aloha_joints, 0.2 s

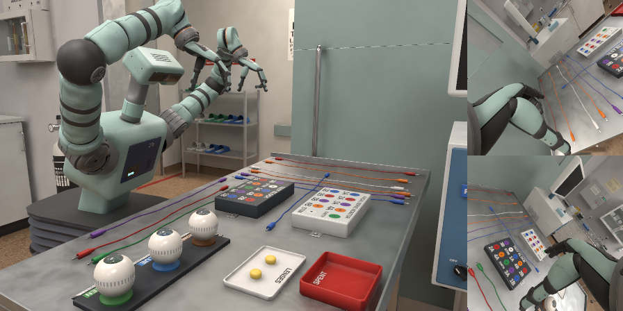R joints 157 70 -78 104 -118 125 -154, 452 -119 1167, 0 0 -100, 100 0 0, 81, tips 13 -10 103, 18 89 104, 3 90 105. L joints 157 96 -82 110 149 -124 92, 449 276 1149, 0 0 -100, -100 0 0, 68, tips 13 10 103, 15 -89 104, 4 -51 92. Torso joints 94. Base. Camera 828 -991 1194, -33 92 -21, 94 34 0
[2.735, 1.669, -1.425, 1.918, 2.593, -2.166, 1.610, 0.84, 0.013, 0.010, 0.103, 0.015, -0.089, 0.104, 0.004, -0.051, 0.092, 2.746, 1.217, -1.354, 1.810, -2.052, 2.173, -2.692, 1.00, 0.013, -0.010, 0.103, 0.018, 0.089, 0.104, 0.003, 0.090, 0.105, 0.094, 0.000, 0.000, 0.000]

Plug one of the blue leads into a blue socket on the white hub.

[2.734, 1.669, -1.425, 1.918, 2.593, -2.166, 1.610, 0.75, 0.013, 0.010, 0.103, 0.013, -0.089, 0.104, 0.005, -0.036, 0.066, 2.746, 1.217, -1.354, 1.810, -2.052, 2.173, -2.692, 1.00, 0.013, -0.010, 0.103, 0.018, 0.089, 0.104, 0.003, 0.090, 0.105, 0.094, 0.000, 0.000, 0.000]
